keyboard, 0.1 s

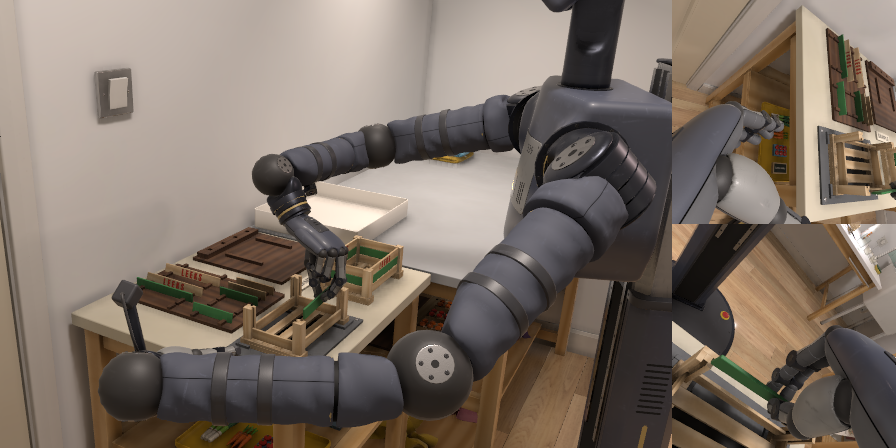R 0 509 1065, -2 98 -18, 88 -7 -46, 0, tips 15 38 124, 24 52 125, 7 54 125, -10 43 55, -22 42 51. L -163 497 811, 59 26 77, 77 -49 -42, 96, tips 15 12 123, 21 -106 124, 4 -106 125, -13 -107 122, -28 -104 102. Camera 609, 1 34 94, 100 -4 0

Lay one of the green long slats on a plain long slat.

R> f1 s2 e2 j1 x1
